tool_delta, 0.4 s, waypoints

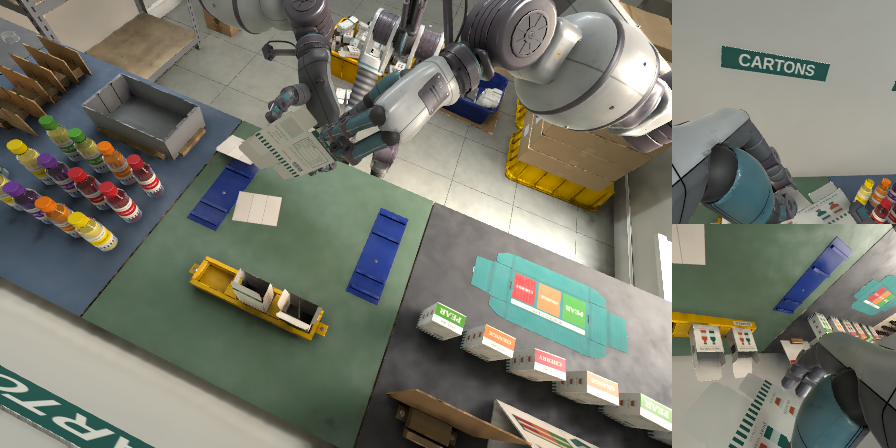R -14 417 370, -32 -12 -94, 65 69 -30, 92, tips 21 2 153, 30 114 155, 6 114 154. L 43 348 329, -68 72 14, 32 12 94, 0, tips 21 -48 153, 29 -63 155, 5 -64 154. Base. Camera 711, 11 88 46, 99 -12 0

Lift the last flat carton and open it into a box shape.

R522499461498510508490t500506500i500492500m500493500 L495501502494506484500t502485495i500511496m501504497
